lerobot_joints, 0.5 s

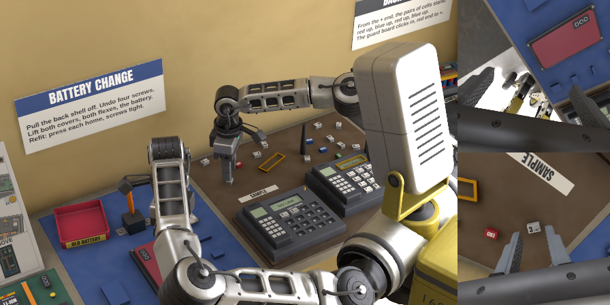R joints 106 8 -119 51 -61 81 11, 579 -94 39, 0 0 -100, -43 90 0, 34. L joints 132 56 -110 100 -65 101 -110, 410 280 187, 0 0 -100, 45 -89 0, 110. Torso joints 222. Base. Camera -405 1052 1235, 52 -61 -60, -77 -64 -1
{"right_j1.pos": 105.8, "right_j2.pos": 8.4, "right_j3.pos": -118.7, "right_j4.pos": 51.0, "right_j5.pos": -61.1, "right_j6.pos": 80.7, "right_j7.pos": 10.9, "right_grip.pos": 31, "left_j1.pos": 131.8, "left_j2.pos": 55.8, "left_j3.pos": -109.9, "left_j4.pos": 100.1, "left_j5.pos": -64.9, "left_j6.pos": 101.1, "left_j7.pos": -110.5, "left_grip.pos": 100, "t1.pos": 222.1, "forward.pos": 0.0, "left.pos": 0.0, "turn_left.pos": 0.0}

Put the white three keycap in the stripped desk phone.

{"right_j1.pos": 104.0, "right_j2.pos": 8.6, "right_j3.pos": -119.2, "right_j4.pos": 51.7, "right_j5.pos": -62.0, "right_j6.pos": 78.6, "right_j7.pos": 11.3, "right_grip.pos": 0, "left_j1.pos": 131.8, "left_j2.pos": 55.8, "left_j3.pos": -109.9, "left_j4.pos": 100.2, "left_j5.pos": -64.9, "left_j6.pos": 101.0, "left_j7.pos": -110.5, "left_grip.pos": 100, "t1.pos": 222.1, "forward.pos": -0.1, "left.pos": 0.0, "turn_left.pos": 0.0}
